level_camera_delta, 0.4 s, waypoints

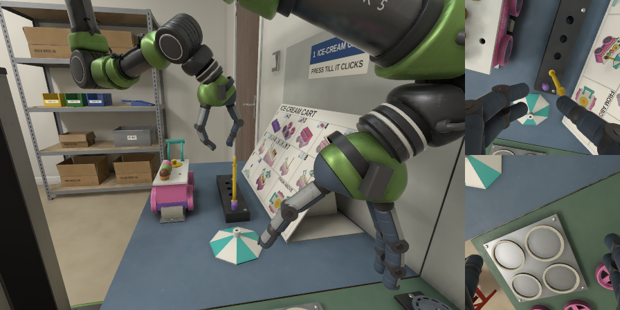R 118 194 222, -17 98 2, 97 18 -17, 126, tips 0 -75 146, 12 74 147, -12 74 147. L -29 121 514, 5 100 2, 93 -6 36, 29, tips 0 24 146, 12 -23 146, -12 -23 146. Base. Camera 313, 0 29 96, 100 -1 0

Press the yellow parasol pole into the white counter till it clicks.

R500500500500500500500 L540504505502503496500t500500500i500500500m500500500 B500500500
